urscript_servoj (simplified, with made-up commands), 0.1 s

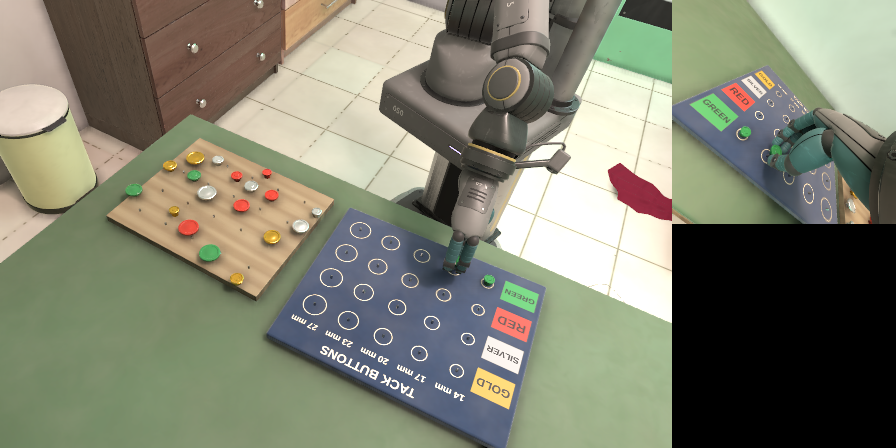R joints -25 19 18 108 -48 24 59, 452 304 40, 3 1 -100, 93 36 3, 11, tips 13 27 105, 20 51 106, 6 51 105. Torso joints 449. Base. Camera 863 470 553, -48 -45 -75, -74 66 7
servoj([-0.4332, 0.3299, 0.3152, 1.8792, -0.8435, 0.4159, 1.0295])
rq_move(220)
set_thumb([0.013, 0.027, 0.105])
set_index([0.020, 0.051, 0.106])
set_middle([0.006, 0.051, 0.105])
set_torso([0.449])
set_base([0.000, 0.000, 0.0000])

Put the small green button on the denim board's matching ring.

servoj([-0.4525, 0.3408, 0.2949, 1.8893, -0.8752, 0.3993, 1.0671])
rq_move(255)
set_thumb([0.013, 0.032, 0.103])
set_index([0.020, 0.048, 0.105])
set_middle([0.006, 0.050, 0.105])
